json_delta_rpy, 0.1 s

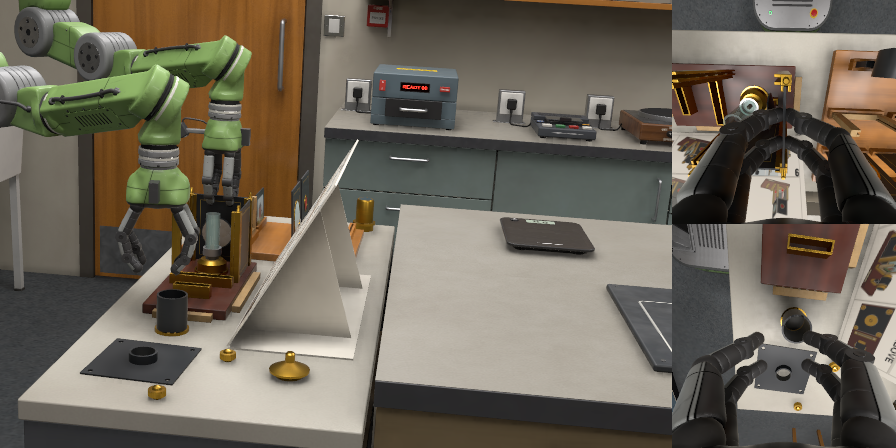R 485 -365 116, 0 0 -100, 99 13 0, 42, tips 19 -29 147, 18 29 147, -18 29 147, -18 -29 147. L 510 -31 144, -1 -1 -100, 1 100 -1, 0, tips 18 6 146, 18 -6 146, -18 -6 146, -18 6 145. Base. Camera 863 -1707 543, -8 97 -25, 99 9 6

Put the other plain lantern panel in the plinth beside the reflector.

{"right": {"grip": 0.33}, "left": {"thumb": {"thumb_x": 0.0, "thumb_y": 21.6, "thumb_z": 15.0}, "index": {"index_x": 0.0, "index_y": -29.0, "index_z": 24.5}, "middle": {"middle_x": 0.0, "middle_y": -28.0, "middle_z": 24.3}, "ring": {"ring_x": 0.0, "ring_y": 27.5, "ring_z": 24.5}}}
